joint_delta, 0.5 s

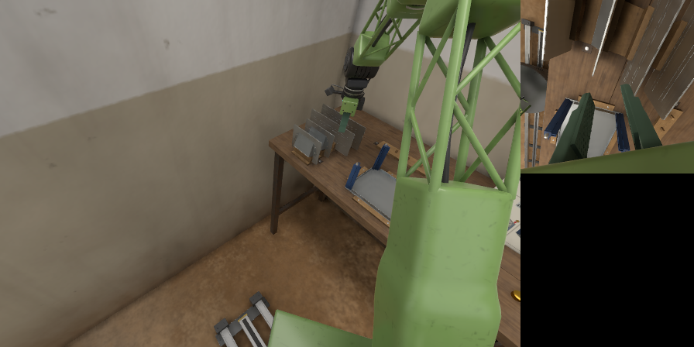R joints -9 35 103 0 43 -76, 825 126 159, 0 0 -100, 100 -7 0, 36. Torso joints 605. Camera 17 217 706, 66 19 -73, 28 -96 0

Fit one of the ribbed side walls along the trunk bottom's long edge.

R484564378501555828500
